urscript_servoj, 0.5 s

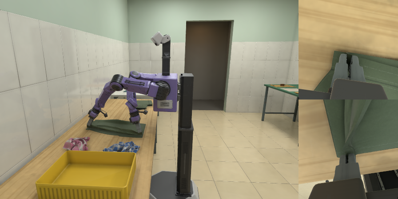R joints 103 -21 64 89 -39 -69 110, 230 173 49, -26 -1 -96, 6 -100 0, 3. L joints 105 5 38 71 -79 -43 88, 671 79 47, 50 3 -86, 6 -100 0, 8. Torso joints 729. Base. Camera -32 1480 616, 14 -96 -24, -99 -14 -1
servoj([1.7902, -0.3700, 1.1202, 1.5540, -0.6877, -1.2062, 1.9227]) # right
rq_move(248) # right
servoj([1.8407, 0.0799, 0.6642, 1.2406, -1.3729, -0.7490, 1.5371]) # left
rq_move(233) # left
set_torso([0.729])
set_base([0.000, 0.000, 0.0000])

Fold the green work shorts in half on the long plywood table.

servoj([1.6935, -0.3736, 1.1170, 1.5143, -0.7704, -1.2318, 1.9506]) # right
rq_move(243) # right
servoj([1.8262, 0.0804, 0.6533, 1.2353, -1.3920, -0.7316, 1.5444]) # left
rq_move(238) # left
set_base([0.000, 0.000, 0.0001])
